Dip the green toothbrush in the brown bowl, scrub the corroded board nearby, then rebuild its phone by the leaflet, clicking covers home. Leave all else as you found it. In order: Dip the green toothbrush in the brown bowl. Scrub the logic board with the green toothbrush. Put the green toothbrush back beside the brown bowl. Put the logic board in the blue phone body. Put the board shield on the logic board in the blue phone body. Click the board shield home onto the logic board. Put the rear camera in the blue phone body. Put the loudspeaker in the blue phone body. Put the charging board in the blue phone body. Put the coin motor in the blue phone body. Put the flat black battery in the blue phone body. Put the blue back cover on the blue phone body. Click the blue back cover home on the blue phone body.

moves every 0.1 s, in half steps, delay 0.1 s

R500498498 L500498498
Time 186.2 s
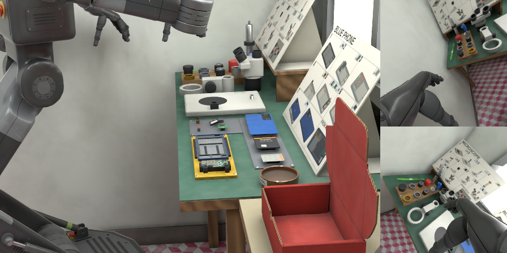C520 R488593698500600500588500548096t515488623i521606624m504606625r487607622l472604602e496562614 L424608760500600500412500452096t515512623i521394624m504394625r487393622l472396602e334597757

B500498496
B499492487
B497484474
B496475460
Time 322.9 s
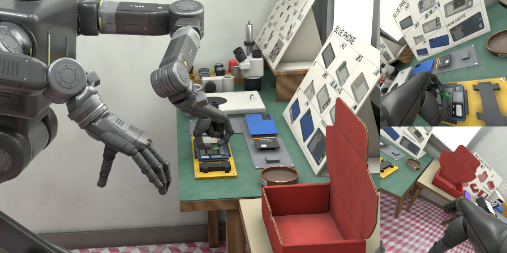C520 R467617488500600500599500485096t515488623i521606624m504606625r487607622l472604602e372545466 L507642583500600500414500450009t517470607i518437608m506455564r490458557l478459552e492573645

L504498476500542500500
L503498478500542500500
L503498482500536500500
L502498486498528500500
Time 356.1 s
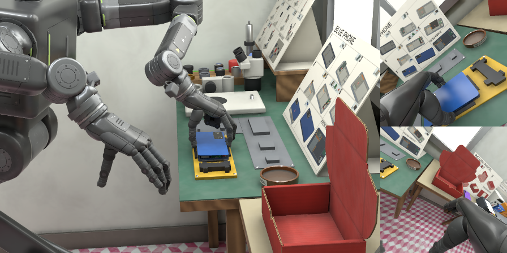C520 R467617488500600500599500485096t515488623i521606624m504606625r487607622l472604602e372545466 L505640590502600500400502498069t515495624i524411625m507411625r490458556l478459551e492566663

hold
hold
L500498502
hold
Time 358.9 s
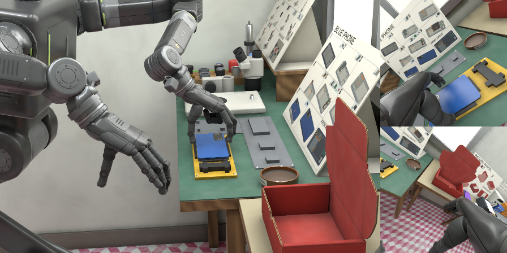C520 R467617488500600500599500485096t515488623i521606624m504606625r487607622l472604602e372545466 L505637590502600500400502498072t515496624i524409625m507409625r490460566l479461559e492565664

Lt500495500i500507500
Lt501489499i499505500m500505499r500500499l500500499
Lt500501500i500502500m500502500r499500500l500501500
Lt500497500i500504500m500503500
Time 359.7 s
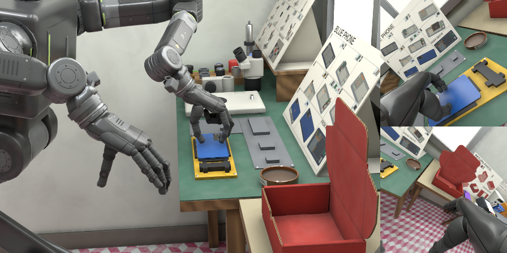C520 R467617488500600500599500485096t515488623i521606624m504606625r487607622l472604602e372545466 L505637590502600500400502498033t516475623i523428625m506427624r490460565l479461559e492565664

L500500502m500498501
hold
L498502502
hold
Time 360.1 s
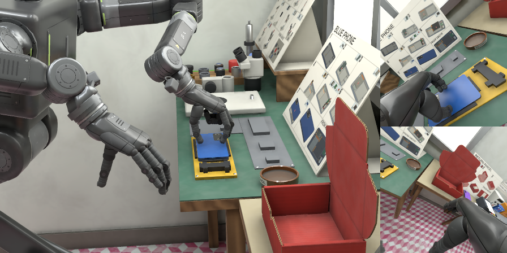C520 R467617488500600500599500485096t515488623i521606624m504606625r487607622l472604602e372545466 L505637590502600500400502498041t515481624i524425625m506425625r490460566l478461560e492565664

L498502502
L500506502
L500512502
L500514502
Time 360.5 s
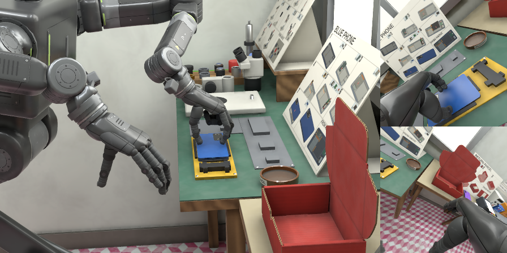C520 R467617488500600500599500485096t515488623i521606624m504606625r487607622l472604602e372545466 L505638590502600500400502498042t515482624i524425625m506425625r490460566l478461560e492565664

L497518504
L499522504
L497524504t501499501
L497524504
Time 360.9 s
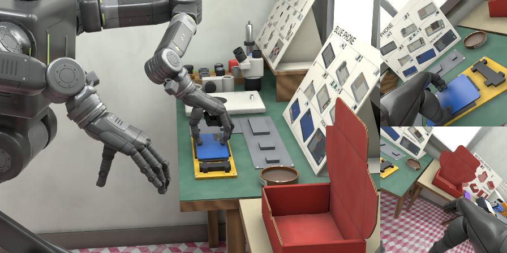C520 R467617488500600500599500485096t515488623i521606624m504606625r487607622l472604602e372545466 L505639590502600500400502498042t514482624i524425625m506425625r490460566l478461560e492566664

hold
Lt502500501
Lt503500501
hold
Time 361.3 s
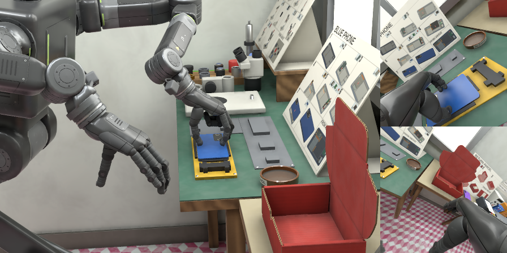C520 R466617488500600500599500485096t515488623i521606624m504606625r487607622l472604602e372545466 L505639590502600499400502498042t514481624i524425625m506424625r490460566l478461560e492566664

hold
L499512504t504508501i500493500m500494500e501498494
L499496504t504515501i500488501m500486500e501488496
L497472504t504520500i500487500m500482499e500478502
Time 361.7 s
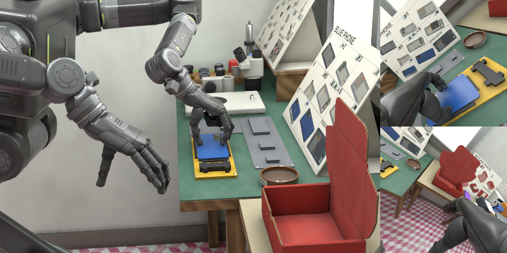C520 R466617488500600500599500485096t515488623i521606624m504606625r487607622l472604602e372545466 L505639590501600500400501498042t514481624i524424625m506424625r490460566l478461560e492566664

L492446501t502519499m500491500e498468502
L480428501t499506499m500498500e497458506
L464426500t497498500e496456499
L451430500t497495500m500502500e497460495
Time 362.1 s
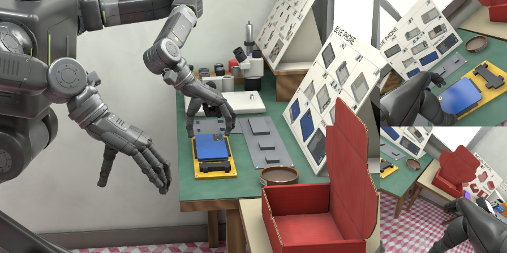C520 R467617488500600500599500485096t515488623i521606624m504606625r487607622l472604602e372545466 L504631590502600500400502498076t518501624i524411625m506409625r490460566l478461560e492561664

L449434500m500501500e497462493
L457448501e497470491
L465460501t500499500e497474491
L480478501
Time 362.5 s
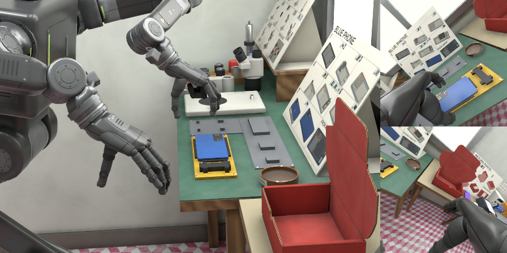C520 R467617488500600500599500485096t515488623i521606624m504606625r487607622l472604602e372545466 L495618590502600500400502498071t515496624i524411625m506410625r490460566l478461560e491553664

hold
hold
hold
hold
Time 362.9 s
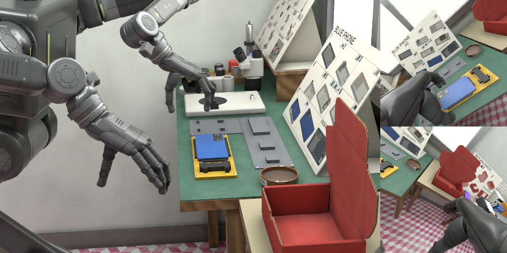C520 R467617488500600500599500485096t515488623i521606624m504606625r487607622l472604602e372545466 L492616590502600500400502498070t515496624i524411625m506410625r490460566l478461560e490552663

L500498502
hold
hold
hold
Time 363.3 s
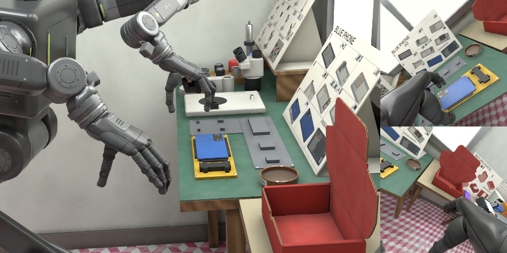C520 R467617488500600500599500485096t515488623i521606624m504606625r487607622l472604602e372545466 L492616590502600500400502498070t515496624i524411625m506410625r490460566l478461560e490552663

hold
hold
hold
hold
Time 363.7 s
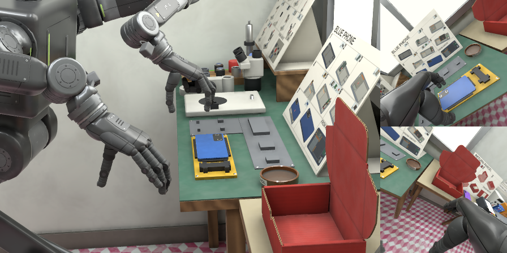C520 R467617488500600500599500485096t515488623i521606624m504606625r487607622l472604602e372545466 L492616590502600500400502498070t515496624i524411625m506410625r490460566l478461560e490551663

hold
hold
hold
hold
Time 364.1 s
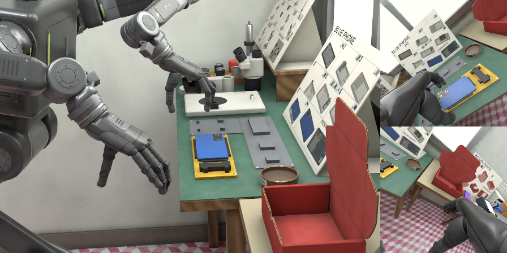C520 R467617488500600500599500485096t515488623i521606624m504606625r487607622l472604602e372545466 L492616590502600500400502498070t515496624i524411625m506410625r490460566l478461560e490551663

hold
hold
hold
hold
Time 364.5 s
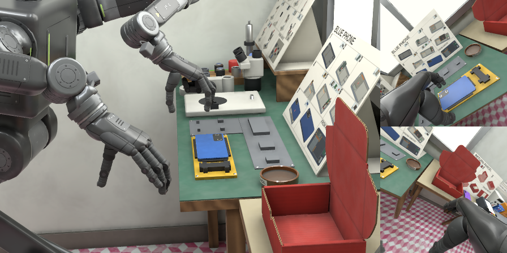C520 R467617488500600500599500485096t515488623i521606624m504606625r487607622l472604602e372545466 L492616590502600500400502498070t515496624i524411625m506410625r490460566l478461560e490552663

hold
hold
hold
hold
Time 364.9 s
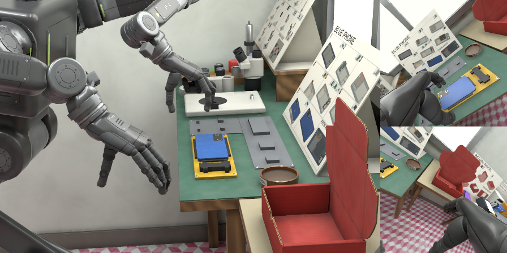C520 R467617488500600500599500485096t515488623i521606624m504606625r487607622l472604602e372545466 L492616590502600500400502498070t515496624i524411625m506410625r490460566l478461560e490552663

done
